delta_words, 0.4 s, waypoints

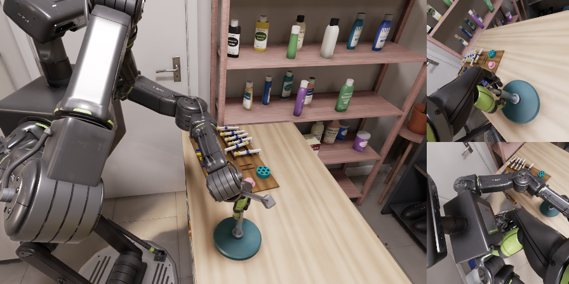R -247 231 542, -82 57 12, 51 60 62, 49, tips 15 15 124, 21 79 125, 4 79 125, -12 80 122, -27 82 110. L 90 624 520, 0 100 0, -43 0 -90, 28, tips 15 -25 124, 24 -68 125, 6 -68 125, -10 -40 66, -22 -39 60. Base. Camera 759, 1 59 81, 100 -2 0

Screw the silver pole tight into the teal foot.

R near 1 open 1t500500500i500500500m500500500r500500500l500500500 L near 2 tipaway 0 close 13t500494500i500508500m500508500r500500499l500500500 B500500500
